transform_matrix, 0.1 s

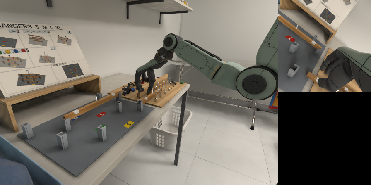R 554 -226 82, -1 0 -100, 97 -24 -1, 24, tips 20 35 149, 31 77 150, 8 78 149, -13 48 80. Base. Camera 365 490 346, 27 -89 -36, -95 -30 2
matrix: 0.235 0.972 -0.008 0.554 0.972 -0.235 -0.001 -0.226 -0.003 -0.007 -1.000 0.082; gripper: 0.024; thumb: 0.020 0.035 0.149; index: 0.031 0.077 0.150; middle: 0.008 0.078 0.149; ring: -0.013 0.048 0.080
base: 0.000 0.000 0.000

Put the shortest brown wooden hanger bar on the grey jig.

matrix: 0.236 0.972 -0.006 0.554 0.972 -0.236 -0.001 -0.226 -0.002 -0.006 -1.000 0.077; gripper: 0.023; index: 0.031 0.078 0.150
